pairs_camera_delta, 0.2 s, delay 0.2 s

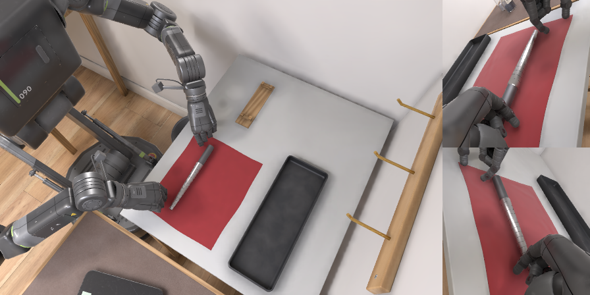R -193 152 929, 6 45 89, 97 -24 5, 22, tips 15 21 124, 15 73 125, 6 43 74, -10 40 66, -21 39 60. L -69 -36 1022, 4 48 88, -23 -85 47, 22, tips 15 -21 124, 15 -72 125, 6 -43 75, -10 -40 66, -21 -39 60. Base. Camera 908, -3 -45 -89

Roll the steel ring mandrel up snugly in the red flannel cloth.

R: position x=-1 y=+2 z=+4 grip=-1 thumb thumb_x=+0 thumb_y=+1 thumb_z=+0 index index_x=+0 index_y=-1 index_z=+0 middle middle_x=+0 middle_y=+1 middle_z=+0 ring ring_x=+0 ring_y=+0 ring_z=+0 little little_x=+0 little_y=+0 little_z=+0 | L: position x=+0 y=+2 z=+3 grip=-1 thumb thumb_x=+0 thumb_y=-2 thumb_z=+0 index index_x=-1 index_y=+0 index_z=+0 middle middle_x=+0 middle_y=+0 middle_z=+0 ring ring_x=+0 ring_y=+0 ring_z=+0 little little_x=+0 little_y=+0 little_z=+0 | base forward=+0 left=+0 turn_left=+0.0
